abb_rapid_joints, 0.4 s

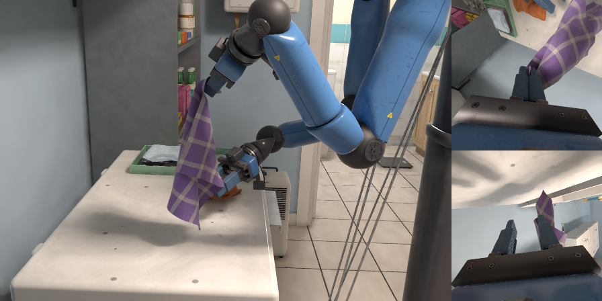R joints -34 -4 91 28 -23 -31, 497 111 96, 65 65 -39, -71 71 0, 41. L joints 20 13 132 52 -113 6, 496 194 353, 47 -60 -64, 32 80 -51, 6. Torso joints 787. Base. Camera 435 1150 502, 3 -96 -29, -100 -4 2
T_ROB_R: MoveAbsJ [-33.6,-4.1,91.2,28.4,-22.8,-31.0], vmax, fine, tool0;
T_ROB_R: g_MoveTo 40.6;
T_ROB_L: MoveAbsJ [19.9,13.2,132.3,52.2,-113.2,6.1], vmax, fine, tool0;
T_ROB_L: g_MoveTo 5.7;
Set_torso [786.8];
Set_base [0.0,0.0,0.0];

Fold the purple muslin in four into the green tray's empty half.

T_ROB_R: MoveAbsJ [-33.7,2.2,83.9,23.0,-25.6,-26.2], vmax, fine, tool0;
T_ROB_L: MoveAbsJ [19.9,13.2,132.2,52.2,-113.2,6.0], vmax, fine, tool0;
T_ROB_L: g_MoveTo 0.1;
